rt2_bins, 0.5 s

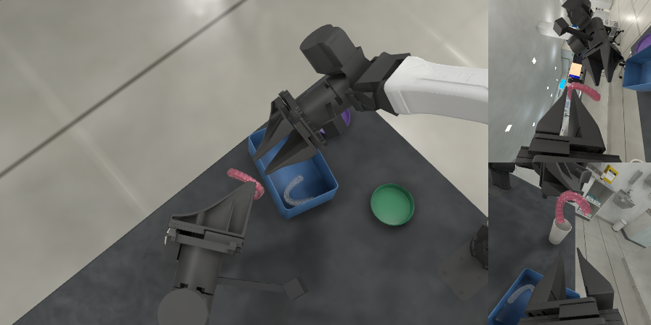R 374 -52 960, 8 93 -37, 78 17 60, 26. L 338 5 1021, 63 -76 16, 12 -11 -99, 10. Camera 155 159 1752, 28 -22 -93, -61 -79 0

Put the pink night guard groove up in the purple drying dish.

0 127 134 130 136 132 127 167 126 132 130 117 125 127 255
